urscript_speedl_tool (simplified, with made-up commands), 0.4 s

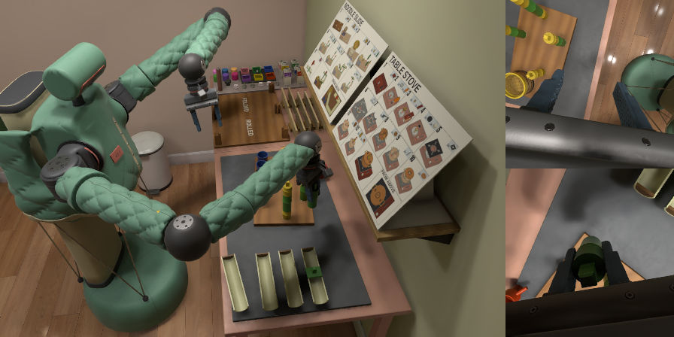R 176 961 944, 14 98 -13, -65 -1 -76, 32. L -183 760 1102, 18 96 -23, -98 17 -9, 66. Camera 1155, -3 66 75, 100 4 0

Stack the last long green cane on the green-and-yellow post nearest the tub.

right: speedl(in_tool([-0.083, -0.115, -0.115, 0.15, 0.01, -0.71]), a=5)
right: rq_move(255)
left: speedl(in_tool([-0.001, 0.000, 0.000, 0.00, 0.00, 0.00]), a=5)
left: rq_move(101)
